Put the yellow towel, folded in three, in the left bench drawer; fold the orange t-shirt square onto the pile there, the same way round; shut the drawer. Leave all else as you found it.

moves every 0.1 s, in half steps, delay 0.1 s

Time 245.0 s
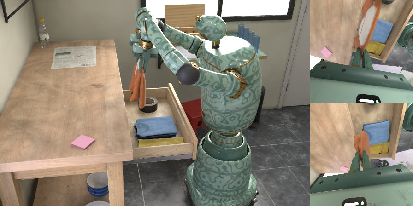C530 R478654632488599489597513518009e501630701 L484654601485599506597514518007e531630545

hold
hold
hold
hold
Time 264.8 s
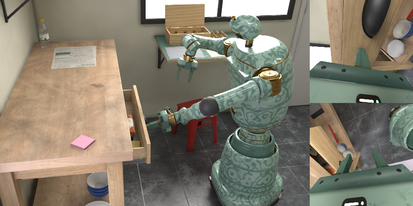C530 R541707688479597490598521503060e557669763 L486739612404524485524597504000e561681568

L460500495498500506500
L462500493498500506500
L464500494498500506500
L466500495
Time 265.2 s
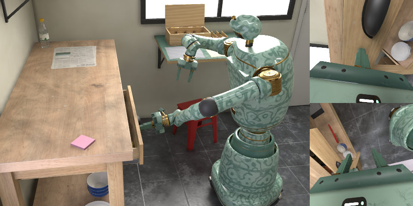C530 R541707688479597490598521503060e557669763 L478739611403519485519598503000e561684571

L468500495501500503500
L468500495501500504500
L468500495e501516511
L468498493499500502500e500516513
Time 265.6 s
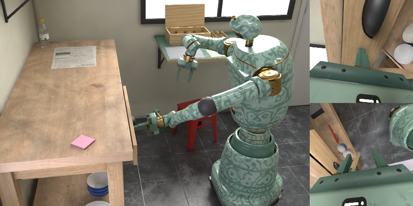C530 R541707688479597490598521503060e557669763 L471739610403517485516599503000e560685575

L468498493499500502500
L470498496
L472498497499500502500
L476498496499500502500
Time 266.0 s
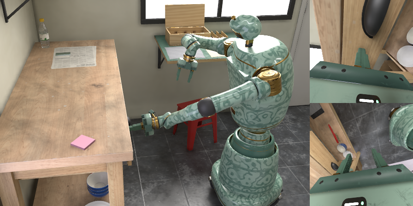C530 R541707688479597490598521503060e557669763 L464739609402515485515599502000e560687578

L478498497
L484498497499500502500
L490498499
hold
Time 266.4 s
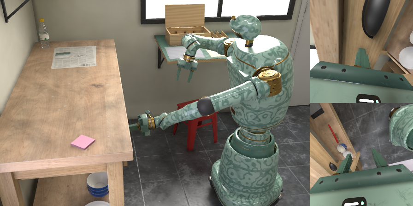C530 R541707688480597490598521503060e557669763 L459740608402514485514599502000e560689582

hold
hold
L496498499
L494498498
L490498499
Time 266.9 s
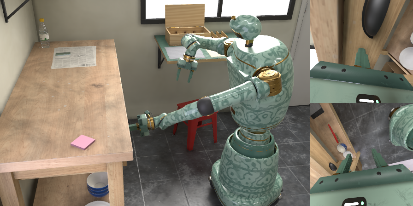C530 R541707688480597490598521503060e557669763 L458740608402514485514599502000e560689582

L486498497
L482498498
L482498496e503514516
L486498497e502514511
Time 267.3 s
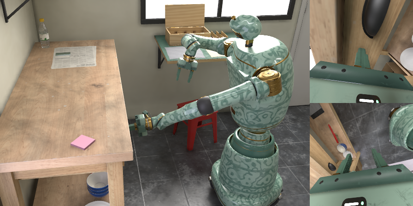C530 R541707688480597490598521503060e557669763 L455740607402514485514599502000e560690585

L488498498
L490498499
L492498499
L494498498
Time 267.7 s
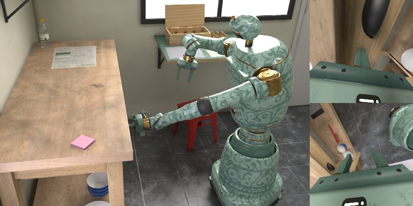C530 R541707688480597490598521503060e557669763 L453739607402514485514599502000e560692588

L494498500
L494498500
L496498499
L498500499
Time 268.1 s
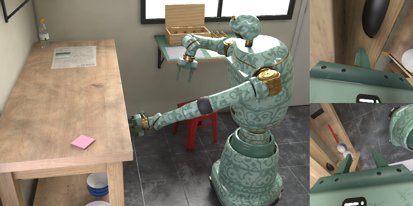C530 R541707688480597490598521503060e557669763 L451739607402514485514599502000e561692590

L498500499
hold
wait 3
L500498500
L498498499
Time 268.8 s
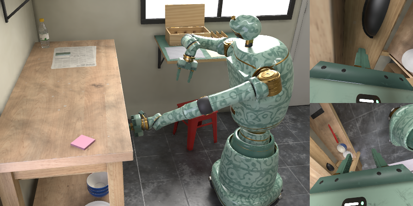C530 R541707688480597490598521503060e557669763 L451740607402514485514599502000e561693591

L496498499
hold
L498498499
hold
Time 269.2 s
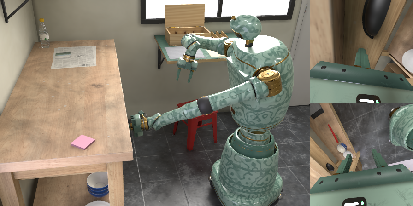C530 R541707688480597490598521503060e557669763 L450739607402514485514599502000e561693592

hold
L502498501
L508498501
L518500502
R502498501 L528498503
L533498503
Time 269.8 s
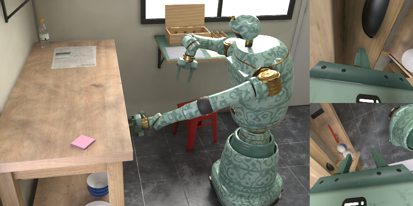C530 R541707688480597490598521503060e557669763 L452740607402514485514599502000e561692589

L535498504500500500510
L539498505500498500509e501490466
L542498506500500500505e501488466
L547498506501500498500
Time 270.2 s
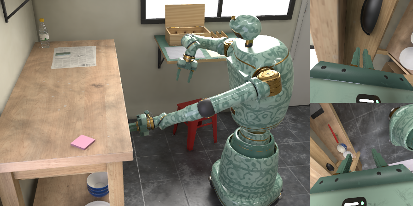C530 R541707688480597490598521503060e557669763 L459739608402514484514599502009e561690581

L553494506501500498508
L561492506501500498500
L565494508501500498508
L568494506501500496500e511498462
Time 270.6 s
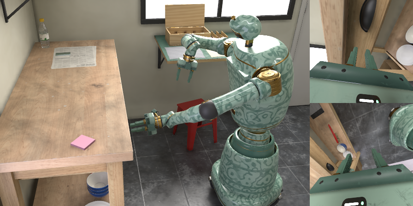C530 R541707688480597490598521503060e557669763 L470738609402516485515599502024e562689572

L568492506501500496507e512498464
L570492507501500496500e514502467
L570494507499498496508e515508469
L567492508499498496500e515510474
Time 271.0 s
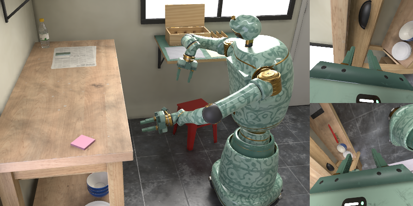C530 R541707688480597490598521503060e557669763 L484737611403519485518598503039e565688563

L563492507501500496508e517512476
L559494506501500496500e515512480
L553494506501500496508
L545494505
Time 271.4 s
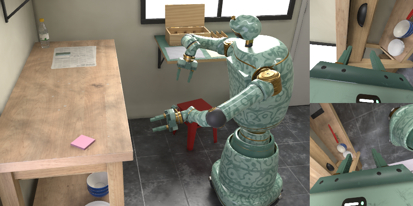C530 R541707688480597490598521503060e557669763 L498735612404522485522598504055e568690558

L537496504499500497507
L528498503
L518498502
hold
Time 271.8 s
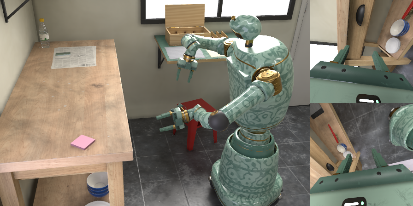C530 R541707688480597490598521503060e557669763 L505734613404524485524597503070e571693556

hold
L500498500
hold
hold
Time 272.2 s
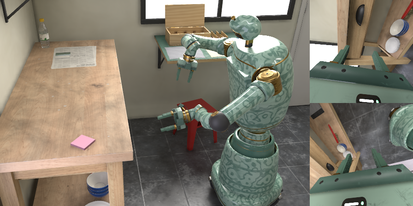C530 R541707688480597490598521503060e557669763 L506734613404524485524597503070e571693555

hold
hold
hold
hold
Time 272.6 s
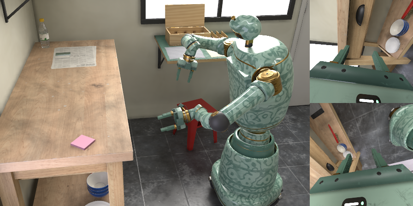C530 R541707688480597490598521503060e557669763 L506734613404524485524597503070e571693555

hold
hold
hold
hold
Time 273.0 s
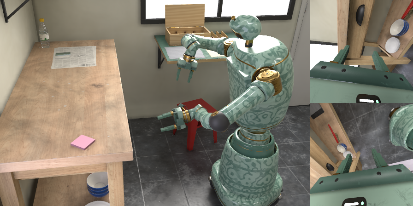C530 R541707688480597490598521503060e557669763 L506734613404524485524597503070e571693555

done
